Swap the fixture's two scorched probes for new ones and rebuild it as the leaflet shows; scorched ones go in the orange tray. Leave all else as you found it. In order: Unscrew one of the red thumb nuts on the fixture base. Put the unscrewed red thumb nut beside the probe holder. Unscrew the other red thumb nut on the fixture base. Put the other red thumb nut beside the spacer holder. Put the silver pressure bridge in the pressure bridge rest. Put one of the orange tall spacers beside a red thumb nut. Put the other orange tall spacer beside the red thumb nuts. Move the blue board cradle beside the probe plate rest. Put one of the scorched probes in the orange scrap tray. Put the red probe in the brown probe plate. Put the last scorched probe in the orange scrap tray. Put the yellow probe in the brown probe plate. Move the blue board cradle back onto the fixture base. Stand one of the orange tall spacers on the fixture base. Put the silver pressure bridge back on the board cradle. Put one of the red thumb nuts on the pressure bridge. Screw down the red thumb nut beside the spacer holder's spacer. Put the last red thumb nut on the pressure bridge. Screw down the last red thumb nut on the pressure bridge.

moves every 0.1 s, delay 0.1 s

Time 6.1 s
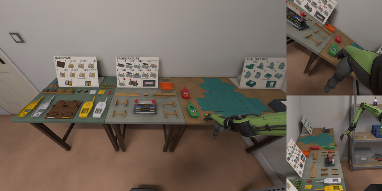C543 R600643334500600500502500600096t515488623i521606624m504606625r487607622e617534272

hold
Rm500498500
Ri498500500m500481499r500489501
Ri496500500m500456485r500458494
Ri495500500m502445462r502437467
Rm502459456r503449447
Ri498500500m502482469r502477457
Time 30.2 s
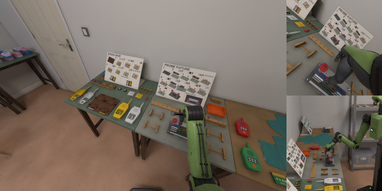C543 R556642347500600500523499597041t515508624i515585625m506543574r490540566e555634261

R494515499
R498511500
R499505500500500500500
hold
hold
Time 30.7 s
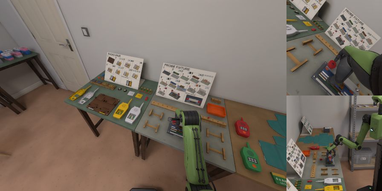C543 R554648346500600500520500598041t515508624i515585625m506543574r490540566e554635258

R500500500
R494500498500497500500
R482500494500492500500
R479500486500492500500
R485500477499495500500
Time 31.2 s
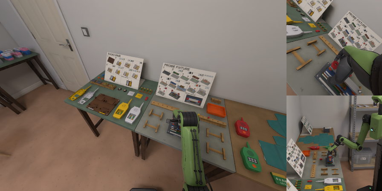C543 R548648343500600501511499599042t515508624i515588625m506543574r490540566e549637256

R498500474499500500500i500497500
R513500477500506500500i499493500
R522500491500510500500i498495500
R525500509500511500500i497499500
R516500522i499501500
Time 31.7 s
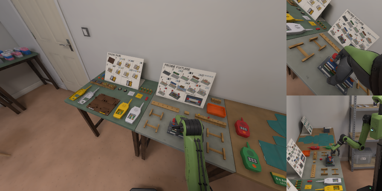C543 R554648337500600500521500598039t515508624i515581625m506543574r490540566e555637251

R501501527500500500500i500504500
R487500522500494500500i500507500
R477500510500490500500i501507500
R477499493500490500500
R485499478500494500500i502498501
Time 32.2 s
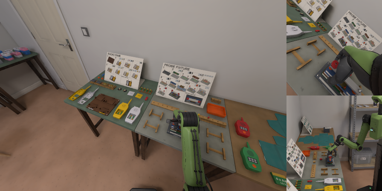C543 R548648343500600500512500599043t515509624i514589625m506543574r490540566e549636256

R498500474500500500500i501497501
R512501478500506500500i500495501
R522501491499510500500i498492500
R526501508499511500500i497496500
R517500522i498500499
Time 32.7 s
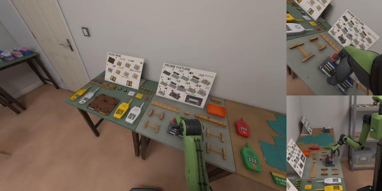C543 R554647337500600500521500598038t515508624i516579626m506543574r490540566e555637251

R502500528500500500500i498505500
R488500523500494500500i499509500
R477499511500490500500i501509500
R475500494500490500500i502503500
R483499479500494500500i502499500
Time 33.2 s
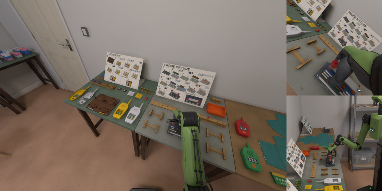C543 R548648343500600500512500599043t515509624i514589625m506543574r490540566e549636256

R498499473500500500500i501497500
R513500478500506500500i501493500
R522501491500510500500i498492500
R525501508500511500500i497496500
R518501521i497502500
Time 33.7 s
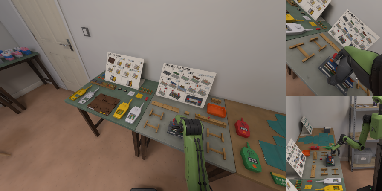C543 R553647337500600500521500598038t515508624i516579625m506543574r490540566e555637251

R503501529500500500500
R488500524500494500500i498509500
R477499511500490500500i501509500
R475499494500491500500
R483499479500494500500i503498501
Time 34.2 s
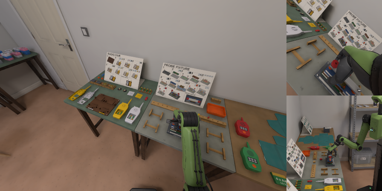C543 R548647343500600500512500599043t515509624i514590625m506543574r490540566e549636256

R498500474500500500500i502497501
R513501478500506500500i501493501
R522500492500510500500
R525500509500511500500i497497500
R516500522i498501500
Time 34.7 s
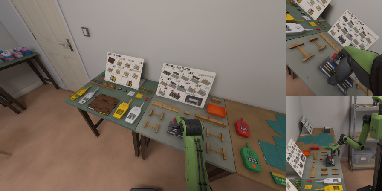C543 R554647337500600501521499598038t515508624i516579626m506543574r490540566e555637251

R502501528499500500500i498505500
R494501525500497500500i499509500
R494500515i501509499
R496499504
R499499500500499500500i501500500
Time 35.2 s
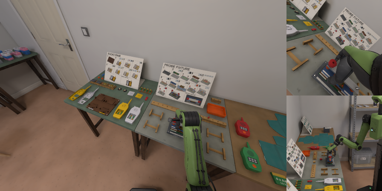C543 R554647345500600500520500598042t515509624i514587625m506543574r490540566e554636257

hold
hold
Ri500499500
R498500499
R489500497500495500500
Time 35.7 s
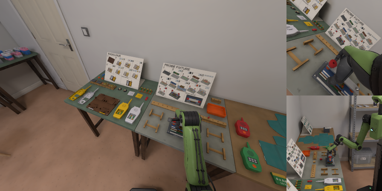C543 R553647345500600500519500598041t515508624i515586625m506543574r490540566e553636258

R480500494500491500500
R481500485500493500500i501497500
R490500475
R505499475500503500500i501494500
R519500482500508500500i500493500
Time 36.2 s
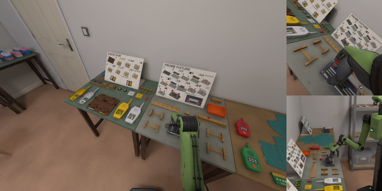C543 R548647337500600500512500599042t515508624i518586625m506543574r490540566e550638251

R524500500500510500500i498496500
R522500516499509500500i498500500
R508500526499503500500i498504500
R494501527500497500500i499508500
R482500517500492500500i501509500
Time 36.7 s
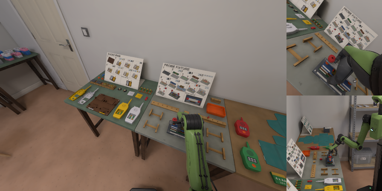C543 R554647343500600500521500598040t515509624i513584625m506543574r490540566e554636257

R474500502500489500500i502505500
R479499485500492500500i502501501
R490499474i502498501
R506500476501503500500i501496501
R518500484500508500500i500494500
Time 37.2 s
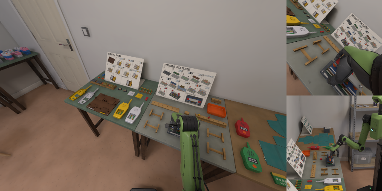C543 R548647337500600501512499599043t515508624i519589626m506543574r490540566e550638251

R524501500499510500500i497495500
R523501516500509500500
R511501526500504500500i497504500
R496501529500497500500i498509499
R482500519500492500500i499510499
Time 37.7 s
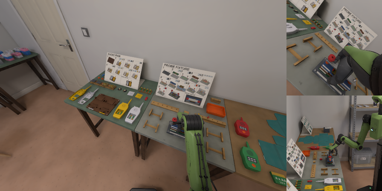C543 R554647343500600500520500598039t515509624i513582625m506543574r490540566e554636256

R473499504500490500500i501507499
R479498486500492500500i502501500
R491499474i502498501
R506500475500503500500i501495501
R518501484500509500500i500493501
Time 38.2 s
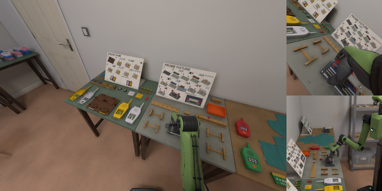C543 R548647336500600500512500599043t515508624i518589625m506543574r490540566e550638251

R524501500500511500500i498494500
R522500516500509500500i498500500
R509500527499503500500
R494500528499497500500i499504500
R482499516500492500500i501503500
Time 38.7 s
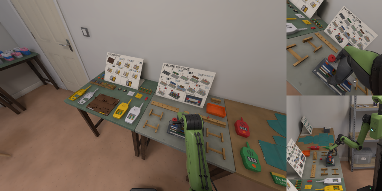C543 R553647343500600499520501598041t515509624i514586625m506543574r490540566e554636256

R476499501501490500500
R482499485501492500500
R492500475i500497500
R506500476500503500500i500496500
R518500484500509500500
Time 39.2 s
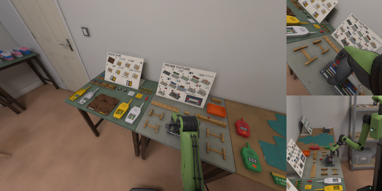C543 R548647336500600500512500599041t515508624i516584625m506543574r490540566e550638251

R523500501500510500500i499500500
R520500516499509500500
R508500525499503500500i499503500
R495500528500497500500i500504500
R487499521501494500500i501503500
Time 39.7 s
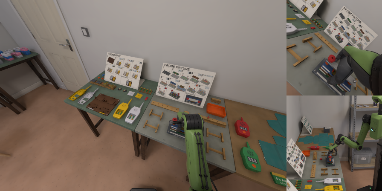C543 R554647343500600500521500598041t515509624i514585625m506543574r490540566e554636257

R486499513500494500500t500505500i501500500
R494499508t500513500
R501498507
R505499506501501500500t500510500
R505499505501502500500t500508500
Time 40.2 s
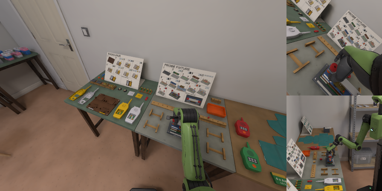C543 R552647349500600500516500599029t515521624i515585625m506543574r490540566e552635261

Rt500501500i500499500
Rt501501500i501493500r500500499
Ri500497500r500501500
Rt500502500i500490500r500500501
Rt500503500i500488500r500500501
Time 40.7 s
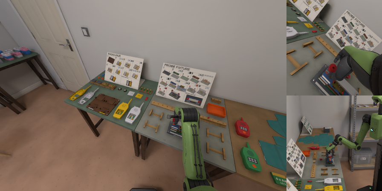C543 R552646349500600500517500598023t515524624i515580625m506543574r490541566e552635262

Ri500488500
Rt500503500i500495500
Ri500495500
Rt500503499i500495499r500500499
Rt500510497i501488497m500500498r500500497
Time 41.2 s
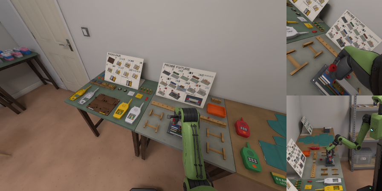C543 R552646349500600500517500598015t515526624i515569626m506543574r490540566e552635262

Rt501516495i502483495m500500497
Rm500500497r500500497
R500499500t501516496i502484496m500500497r500500497
R500494500m500500497r500500497
R500489501m500500497r500500497
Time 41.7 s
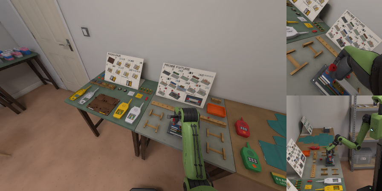C543 R552645349500600500517500598013t516528624i515568625m506543569r490540561e552634262

R501487503500501500500m500500497r500500497
R503488508
R507493517499502500500m500500497r500501497
R510501527499503500500
R513509535500504500500
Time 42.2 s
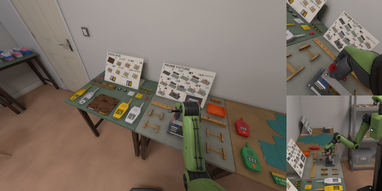C543 R555641357500600500520500598013t516528624i515568625m506543565r490541557e554631271

R515516537i503483495m500501498r500501499
R513527531501502500500
R510537524
R507543517
R505543511
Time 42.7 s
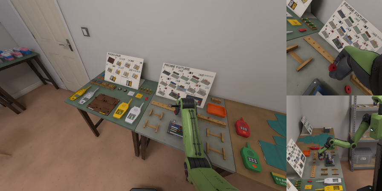C543 R561657372500600499524501597014t516527624i515567625m506544563r490542556e555627277

R503535506
R501525502501499500500
R500516500
R500510499t500512497i502488497m500501500r500501500
R500505500t500504499i501496499m500501500
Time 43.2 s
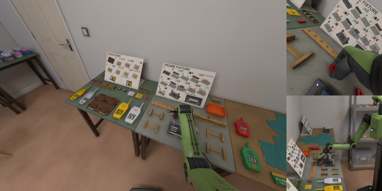C543 R562670374500600500523500597014t516527624i515568625m506544563r490542556e555627277

Rt500499500i500501500m500499500r500499500
Rt500498500i500502500m500499500r500499500
Rt500497500i500503500
Rt500496500i500504500
Rt500494500i500505500m500500505r500499504
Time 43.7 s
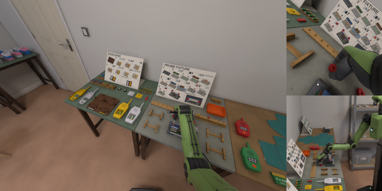C543 R562670374500600500523500597019t515524624i515572625m506544563r490542556e555628277

Rm500500506r500499505
Rt500496500m500500506r500499507
Rm500500506r500499506
R500495500m500500505
R500488500m500500504
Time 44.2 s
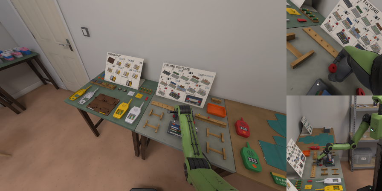C543 R562669374500600500523500597026t515518624i515575625m506544572r490540565e555628277

R502479500500501500500r500500501
R505472500500503500500
R505474500
R504483500499502500500
R502492500
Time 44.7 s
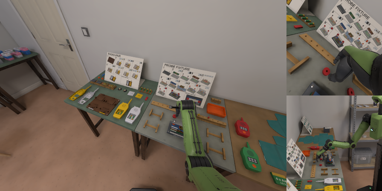C543 R564658374500600500526500597026t515518624i515575625m506544574r490540566e557626279

hold
R500499500
hold
hold
Rt500497501i500504501m500500504
Rt500489502i502514502m499504521
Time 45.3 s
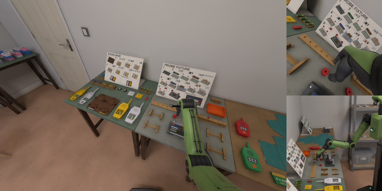C543 R564657374500600500527500596027t515518624i515575625m506544574r490540566e557626279

Rt500478501i505522501m498522541
Rt500475498i507522498m499547545
Rt500481497i507516497m500551529
Rm502539509
Ri502506498m502522500
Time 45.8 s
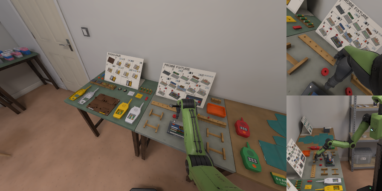C543 R564657374500600500526500596092t515490624i523602626m505591626r490540566e557626279

hold
Rm500505500
R500497499t500512501i500493500m500490500
R502492497500501500500t500516501i500489500m500488500
R505483493500503500500t500514501i500489500m500488500
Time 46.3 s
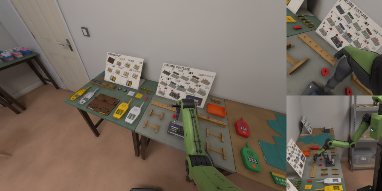C543 R564656374500600500527500596091t515494624i524599626m506600625r490540566e557626279

R507472486500504500500t500512500i500489500m500488500
R507469476500505500500t500513500i500487500m500488500
R506476464500506499500t500513500i500488500m500488500
R504486455499505499500t500504500i500489500m500489500
R502495451499504499500t500503500i500499500m500498500
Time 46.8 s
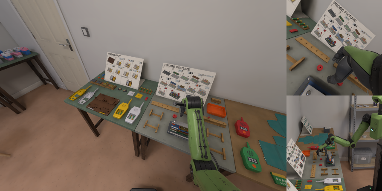C543 R567643361501600501535499594051t515515625i524580625m506582625r490540566e563629270

R501505456499504499500t500499500i500498500m500498500
R501516467499503500500t500503500i500498500m500497500
R500520480t500501500i500498500m500498500
R499518491t500506499i500496499m500496499r500501498
R499513498500500501500t500506500i500494500m500494500r500500501
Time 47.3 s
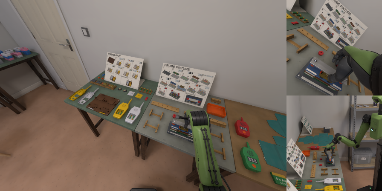C543 R568649343501600500539500592045t515517625i524576625m506577625r490540566e565634255

R500508500t500511500i500489500m500488500r500500501
Rt500501500i500500501m500499500r500500501
Rt500507499i500497499m500498499r500500498
Rt500504500i500496500m500496500r499500500
Rt500503500m500496500r500500501
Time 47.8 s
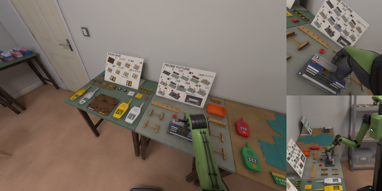C543 R568651343500600500540500592029t515526624i524569625m506570625r490540565e565634254

Rt500498500i500501500m500496500r500500501
Rt500504499i500500499m500500499
Rt501509498i499498499m500499499r500500497
Rt501510498i499496499
Rt500508498m500497499r500500497
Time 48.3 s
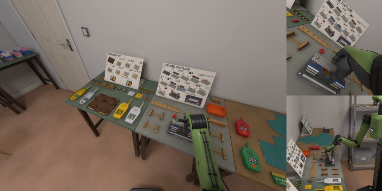C543 R568651343500600500540500592025t515528624i524567625m506568625r490540565e565634254

Rr500500497
R500499500
Rr500500497
R500497500500500500500r500500497
R500496500
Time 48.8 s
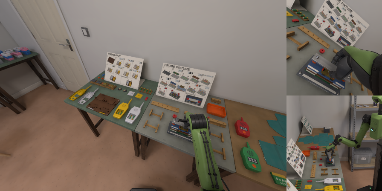C543 R568651343500600500540500592025t515528624i523567625m507568625r490540560e565634254

R499494500t501506499r500501497
R499491500
R500486500500500499500
R500481501r500501499
R497481506499498499500
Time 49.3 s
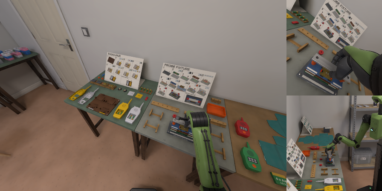C543 R568645343501600500540500592025t515528624i523567625m507567625r490542557e566633257

R493484513499497500500
R487490524500494501500
R480495533501491501500
R471498536501487501500
R464500535500484501500
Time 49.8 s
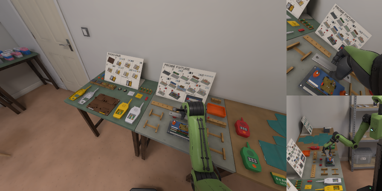C543 R559640356500600500526500597025t515528624i523567625m507567625r490542556e557630271

R460501531500483500500
R457502528501483500500
R456504527501483500500
R456507527500484500500
R461515524500487500500
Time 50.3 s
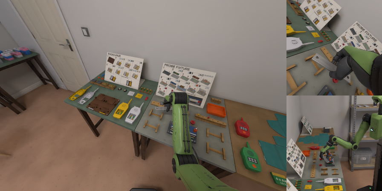C543 R537642372500600499494501600025t515528624i523567625m507567625r490542556e541624283

R467524520501490501500
R478534513501494501500
R488541506
R495539502
R499530500
